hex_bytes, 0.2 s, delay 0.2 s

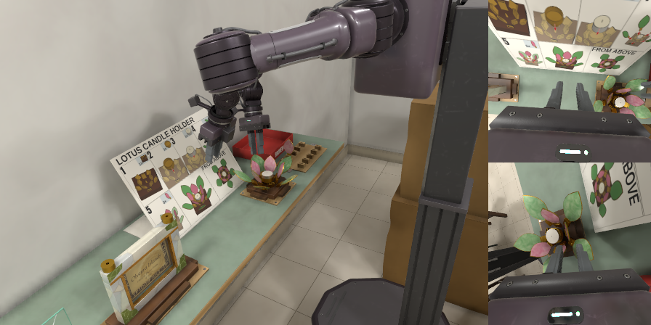R -6 591 1146, 3 91 -41, -70 31 65, 24. L -134 491 946, -29 94 19, 54 0 84, 24. Base. Camera 713, -4 48 87, 100 9 0

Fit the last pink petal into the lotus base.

69885A77269A820AC1C77800800800800800800C77800800800
